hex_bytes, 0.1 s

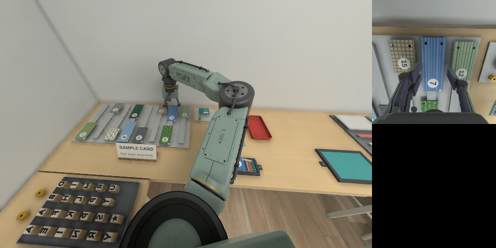R -81 485 580, 1 100 -1, 100 -1 -5, 60. Base. Head -11 47. Camera 1334, 0 73 68, 100 0 0

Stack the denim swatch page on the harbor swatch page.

8097FE8088008008007F1800800800800800
